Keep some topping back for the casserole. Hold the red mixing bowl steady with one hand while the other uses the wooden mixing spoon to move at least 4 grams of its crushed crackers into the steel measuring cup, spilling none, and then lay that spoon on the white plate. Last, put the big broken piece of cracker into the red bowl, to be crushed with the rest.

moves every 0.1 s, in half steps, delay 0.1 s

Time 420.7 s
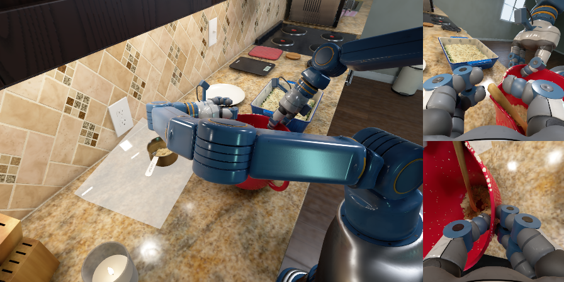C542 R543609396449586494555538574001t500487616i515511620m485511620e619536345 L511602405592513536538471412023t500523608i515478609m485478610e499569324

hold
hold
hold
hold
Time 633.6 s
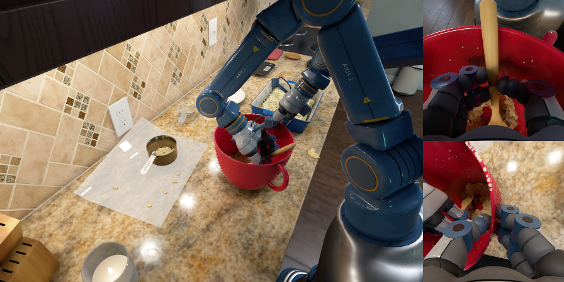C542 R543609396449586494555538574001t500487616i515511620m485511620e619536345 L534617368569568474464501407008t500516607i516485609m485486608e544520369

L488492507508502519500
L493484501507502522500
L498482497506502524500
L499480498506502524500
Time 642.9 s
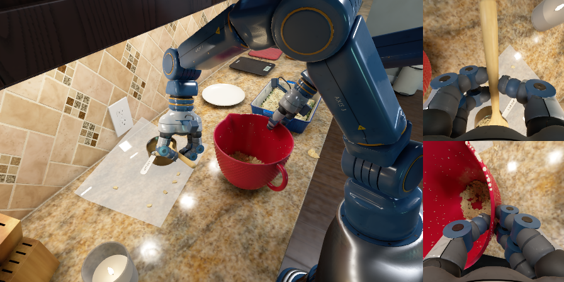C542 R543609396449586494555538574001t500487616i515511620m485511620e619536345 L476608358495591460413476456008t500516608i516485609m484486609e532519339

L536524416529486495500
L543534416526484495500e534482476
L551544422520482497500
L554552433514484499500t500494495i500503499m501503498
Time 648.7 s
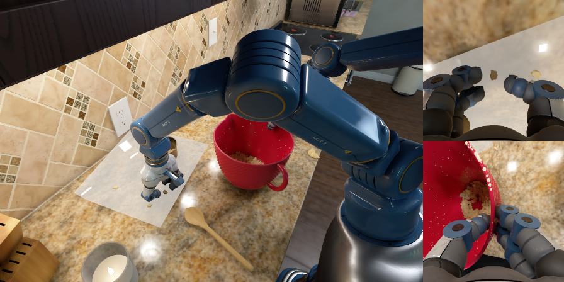C542 R543609396449586494555538574001t500487616i515511620m485511621e619536345 L460641360500600500439500421026t500525608i516477610m485477609e512539328

L501500502
L501502502
hold
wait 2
Lt500495500i500505500m500505500
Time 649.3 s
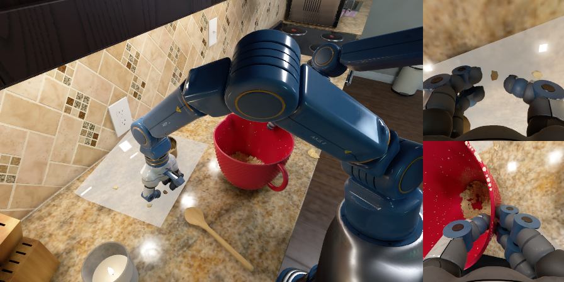C542 R543609396449586494555538574001t500487616i515511620m485511621e619536345 L461641361500600500438500421026t500525608i516477610m485477609e512539328

hold
Lt500495500i500505500m500505500
Lt500495500i500506500m500505500
Lt500495500i500506500m500505500
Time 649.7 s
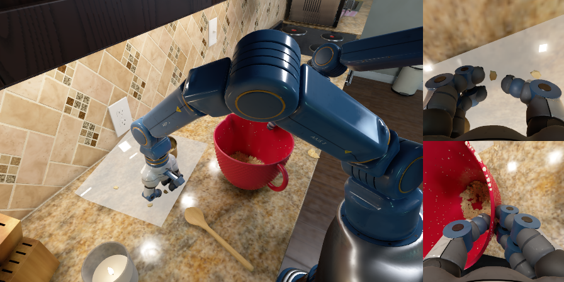C542 R543609396449586494555538574001t500487616i515511620m485511621e619536345 L461641361500600500439500421018t500521608i516481610m485480610e512539328

Lt500495500i500506500m500505500
Lt500495500i500507502m500506501
Lt500495499i500507501m500507502
Lt500494499i500507500m500507501
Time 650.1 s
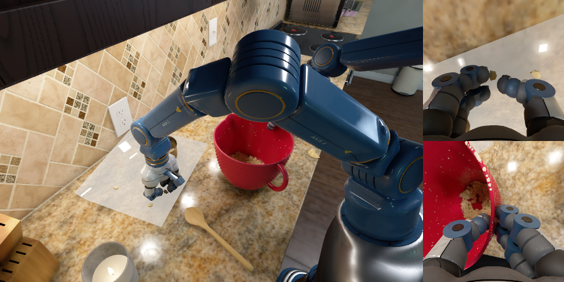C542 R543609396449586494555538574001t500487616i515511620m485511621e619536345 L461641361500600500439500421007t500516608i516487611m485485610e512539328

Lt500495500m500507500
Lt500495500i500504499m500505499
Lt500495500i500504499m500504499
Lt500495500i500504498m500504498
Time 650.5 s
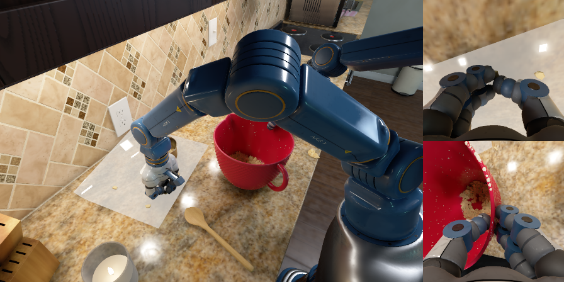C542 R543609396449586494555538574001t500487616i515511620m485511621e619536345 L461641361500600500438500421000t500510608i516493611m485492611e512539328

Ri500498499m500497498 L500500500i500502499m500502499
Lt500498498i499502498m500502498
Lt500497498i499503498m500503498
Lt500497497
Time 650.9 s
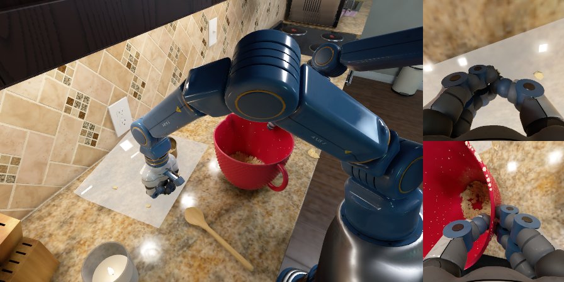C542 R543609396449586494555538574001t500487616i515511620m485511620e619536345 L461641361500600500439500421000t500506608i516495610m484494611e512539328

hold
Lt500498498
hold
Lm501503498
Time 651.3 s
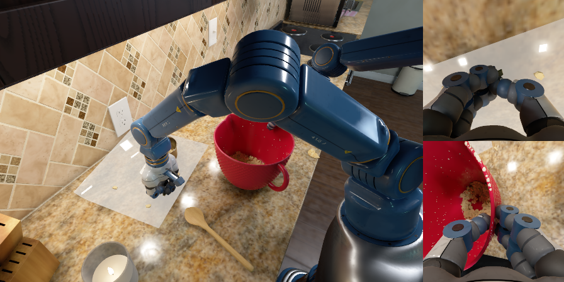C542 R543609396449586494555538574001t500487616i515511620m485511620e619536345 L461641361500600500439500421000t500506607i516497609m484494611e512539328

hold
hold
hold
hold
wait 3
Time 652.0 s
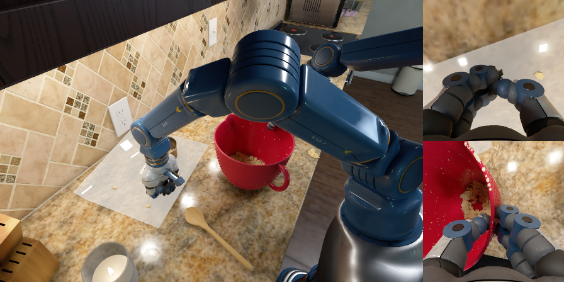C542 R543609396449586494555538574001t500487616i515511620m485511620e619536345 L461641361500600500439500421000t500506607i516497609m484495610e512539328

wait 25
L500496500
L500492500
L500488500
L500488500
L500492500
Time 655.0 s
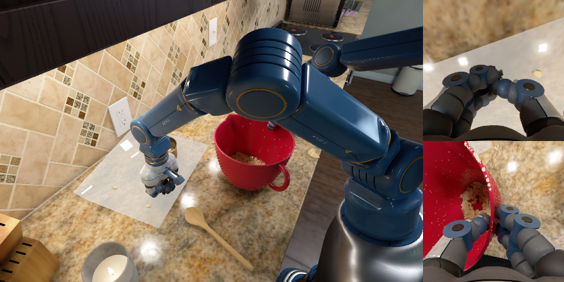C542 R543609396449586494555538574001t500487616i515511620m485511620e619536345 L460639361500600500439500421000t500506607i516497609m484495610e513538328

hold
hold
hold
hold
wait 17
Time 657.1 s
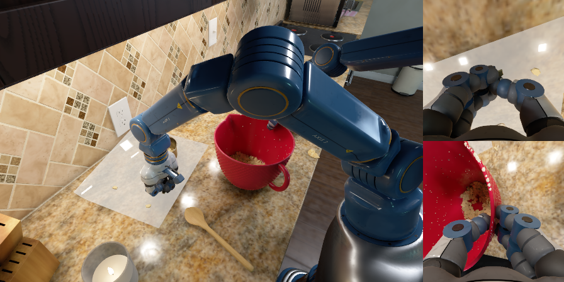C542 R543609396449586494555538574001t500487616i515511620m485511620e619536345 L460639361500600500439500421000t500506607i516497609m484495610e513538328

hold
hold
hold
hold
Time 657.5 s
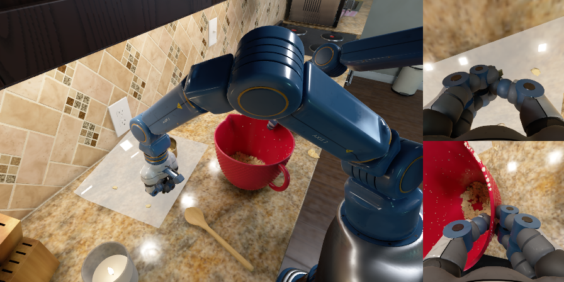C542 R543609396449586494555538574001t500487616i515511620m485511620e619536345 L460639361500600500439500421000t500506607i516497609m484495610e513538328

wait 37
Le499504488
Le496508478
L503496498e498506478
L511478494e512488486
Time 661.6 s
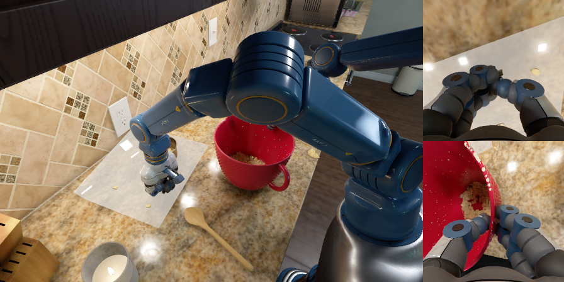C542 R543609396449586494555538574001t500487616i515511620m485511620e619536345 L460638361500600500438500421000t500506607i516497609m484495610e512539326

L518456491
L527436489
L537428489
L548424496498500497500
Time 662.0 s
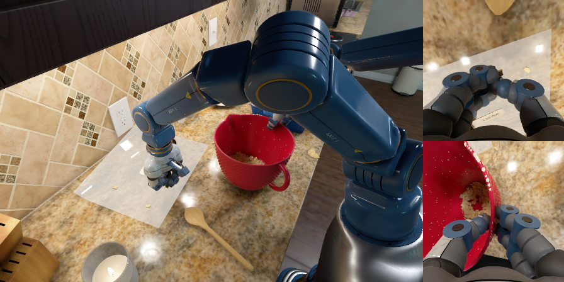C542 R543609396449586494555538574001t500487616i515511620m485511620e619536345 L465628358499600500439499421000t500506607i516497609m484495610e518532323

L555422503498500494500
L560420509498500494500
L561422510496500495500
L563432512496500495500
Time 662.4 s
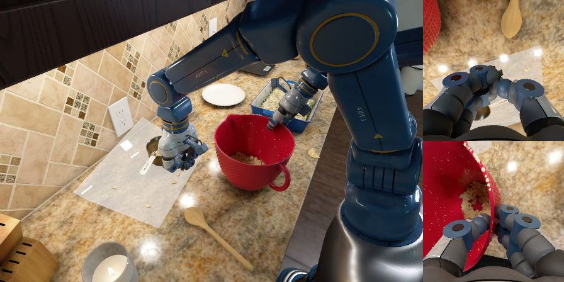C542 R543609396449586494555538574001t500487616i515511620m485511620e619536345 L477610359502600498439500421000t500506607i516497609m484495610e532519327

L564442516498500494500
L571456526498500494500
L579468537498500494500
L586480545
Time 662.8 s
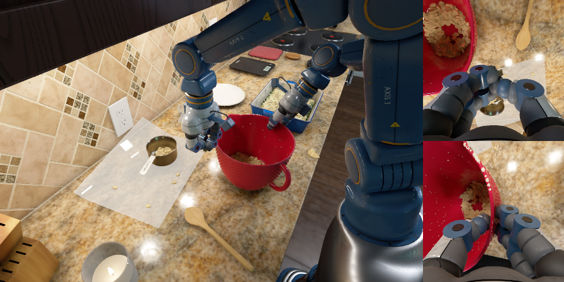C542 R543609396449586494555538574001t500487616i515511620m485511620e619536345 L492599364506600495439500421000t500506607i516497609m484495610e546510330

L587490549499500498500
L582508547499500498500
L577526544499500496500
L559550533
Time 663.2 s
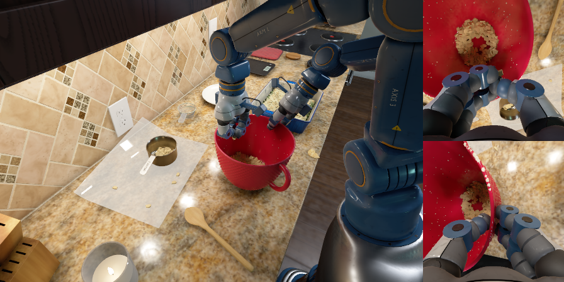C542 R543609396449586494555538574001t500487616i515511620m485511620e619536345 L511599374507600494438500421000t500506607i516497609m484495610e551509325

L536574517
L519584505
L510582500
L506566498
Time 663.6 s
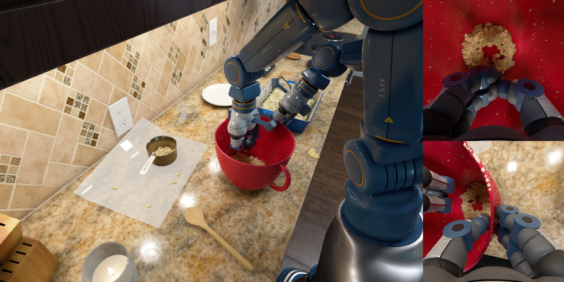C542 R543609396449586494555538574001t500487616i515511620m485511620e619536345 L518615378508599494438500421000t500506607i516497609m484495610e550509334

L504548499
L502526499
hold
hold
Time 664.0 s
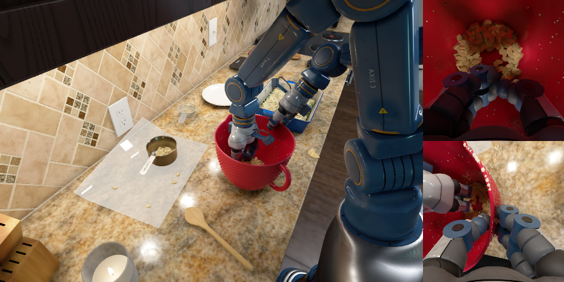C542 R543609396449586494555538574001t500487616i515511620m485511620e619536345 L519625377508599494438500421000t500506607i516497609m484495610e549510346

hold
hold
hold
hold
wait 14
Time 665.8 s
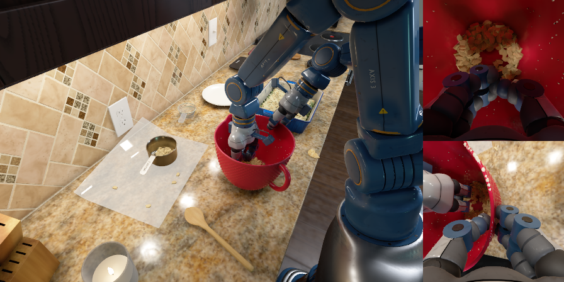C542 R543609396449586494555538574001t500487616i515511620m485511620e619536345 L519624377508599494438501421000t500506607i516497609m484495610e549510346

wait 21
Ri501498499m499496498
hold
hold
hold
hold
hold
hold
Li499501499
Lt500504500i499495500m500497499
Lt500511502i499489502m500488500
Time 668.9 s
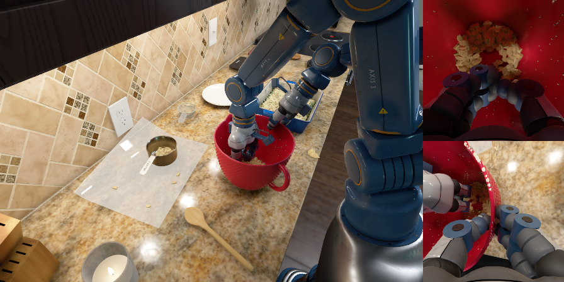C542 R543609396449586494555538574001t500487616i515511620m485511620e619536345 L519624377508599494438501421000t500506607i516497609m484495610e549510346

Lt500516501i499485501m501485500
Lt500515501i499484500
Lm500490500
hold
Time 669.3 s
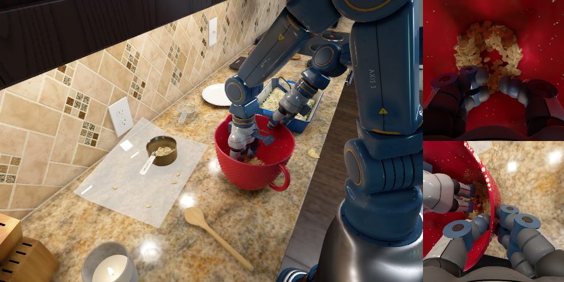C542 R543609396449586494555538574001t500487616i515511620m485511620e619536345 L519624377508599494438501421015t500520608i515483609m485482610e549510346

hold
Lm500498500
hold
L500496500
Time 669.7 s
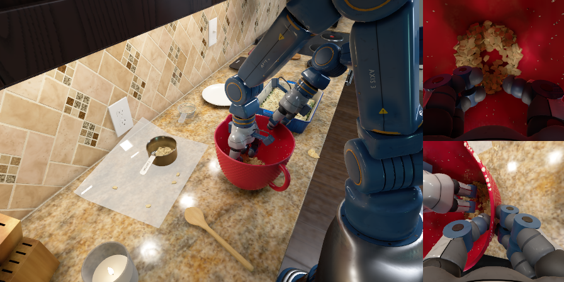C542 R543609396449586494555538574001t500487616i515511620m485511620e619536345 L519624377508599494438501421023t500524608i515478609m485478610e549510346

L498476501
L497450502
L493424501
L488410497500498500500
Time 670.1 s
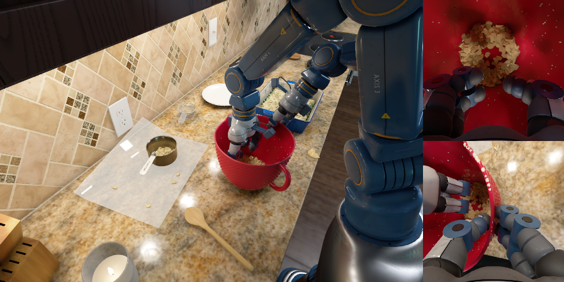C542 R543609396449586494555538574001t500487616i515511620m485511620e619536345 L519617378508599494438501421024t500524608i515478609m485478610e549509339

L475410487498494501500
L458422475498490501500e514498459
L438452460500484500500
L424480448501478502500
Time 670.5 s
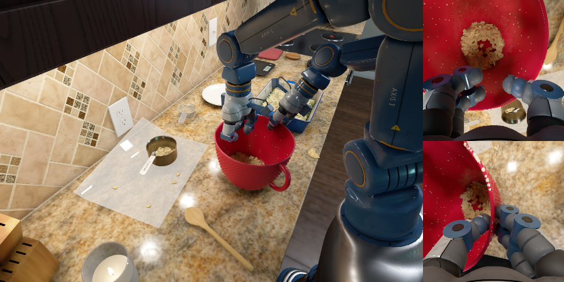C542 R543609396449586494555538574001t500487616i515511620m485511620e619536345 L511599374507600495443500418024t500524608i515478609m485478610e551509325

L417498443500476503500
L416506444500476503500
L418518450501476504500
L424528455501476504500e477508574
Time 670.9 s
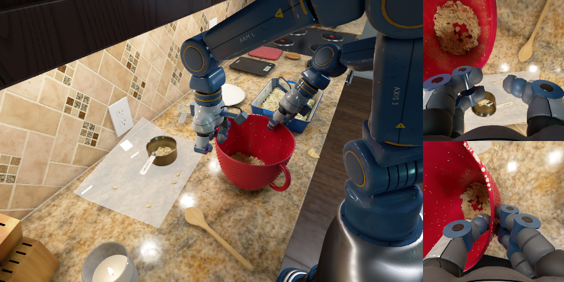C542 R543609396449586494555538574001t500487616i515511620m485511620e619536345 L493599361507600497459500409024t500524608i515478609m485478610e550509328

L440528468501480504500e477510571
L455524482501484504500e471514525
Ri500498499m500496498 L462524484500486503500e462518477
L464526483500486503500e455522459
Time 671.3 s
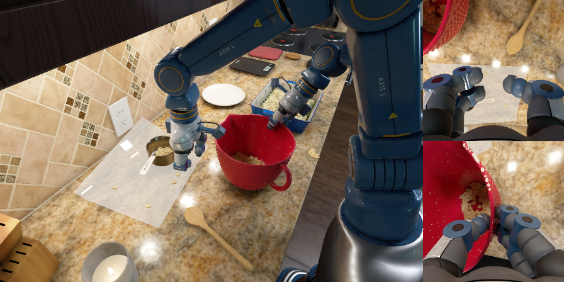C542 R543609396449586494555538574001t500487616i515511620m485511620e619536345 L481605356505600498472500404024t500524608i515478609m485478610e544511339

L452536481500484503500e446532453
L436550476501478504500
L426560474501474504500
L422562472501472504500
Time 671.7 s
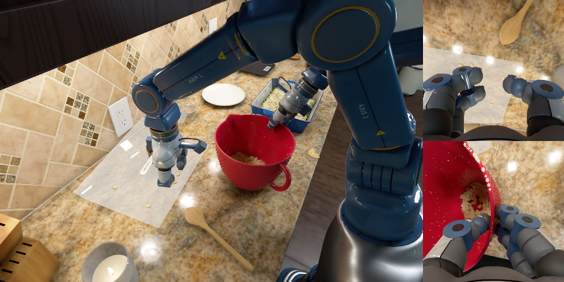C542 R543609396449586494555538574001t500487616i515511620m485511620e619536345 L469614351503600499487500401024t500524608i515478609m485478610e532519329

L427562478501472504500
L436562489501474504500
L452554500501478504500
L468542507500484503500
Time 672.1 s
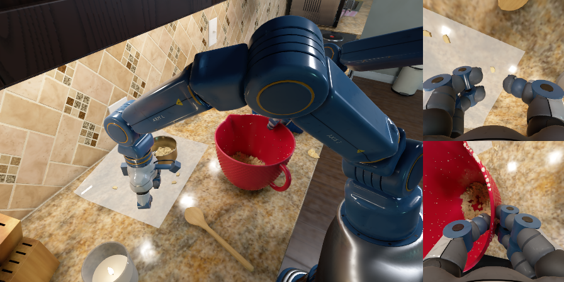C542 R543609396449586494555538574001t500487616i515511620m485511620e619536345 L454628347501600500507500400024t500524608i515478609m485478610e517533323

L483524508500492503500
hold
L500500500
hold
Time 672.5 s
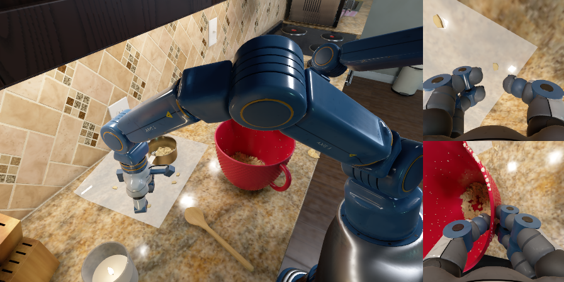C542 R543609396449586494555538574001t500487616i515511620m485511620e619536345 L451632348500600500512500401024t500524608i515478609m485478610e513539323

hold
L499506498
L498520497
L496530498e487522490
L496532498e486526483
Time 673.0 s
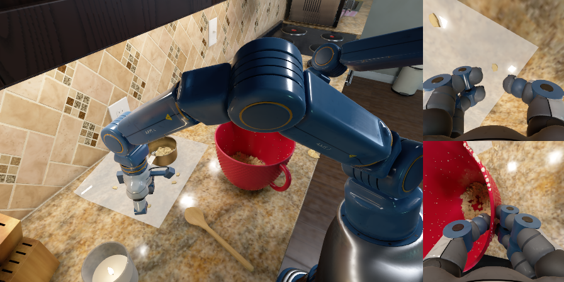C542 R543609396449586494555538574001t500487616i515511620m485511620e619536345 L450635348500600500512500401024t500524608i515478609m485478610e512540323

L499526498e489522486
L500518500
L501510502
hold
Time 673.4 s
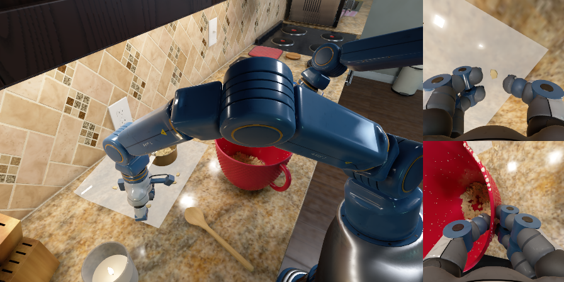C542 R543609396449586494555538574001t500487616i515511620m485511620e619536345 L450640348500600500512500401024t500524608i515478609m485478610e509545320

hold
hold
Lt500501500
Lt500498500i500502500m500503500
